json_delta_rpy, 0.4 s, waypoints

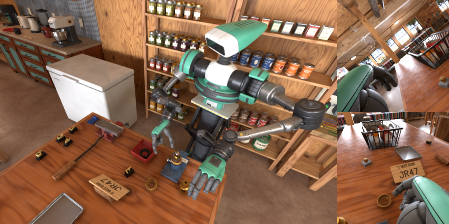R 538 12 158, 25 56 -79, 91 -41 0, 49, tips 15 3 124, 15 90 126, 7 44 74, -10 40 66, -21 39 60. L 656 251 242, 58 3 -81, -81 -4 -58, 46, tips 15 -16 124, 24 -77 125, 6 -77 125, -10 -40 66, -22 -39 59. Base. Camera 944 328 794, -62 -47 -62, -64 77 6

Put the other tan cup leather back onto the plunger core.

{"right": {"position": {"x": 95.8, "y": -15.1, "z": -98.1}, "rotation": {"roll": -0.1, "pitch": -0.1, "yaw": 1.2}, "thumb": {"thumb_x": 0.1, "thumb_y": 0.1, "thumb_z": 0.0}, "index": {"index_x": 0.0, "index_y": 0.2, "index_z": 0.0}, "middle": {"middle_x": 0.0, "middle_y": 0.0, "middle_z": 0.1}, "ring": {"ring_x": 0.0, "ring_y": -0.1, "ring_z": 0.0}, "little": {"little_x": 0.2, "little_y": 0.0, "little_z": 0.0}}, "left": {"position": {"x": 0.0, "y": -0.2, "z": 0.2}, "grip": 0.47, "thumb": {"thumb_x": 0.1, "thumb_y": -0.3, "thumb_z": 0.0}, "index": {"index_x": 0.0, "index_y": 0.1, "index_z": 0.0}, "ring": {"ring_x": 0.0, "ring_y": 0.0, "ring_z": -0.4}}}
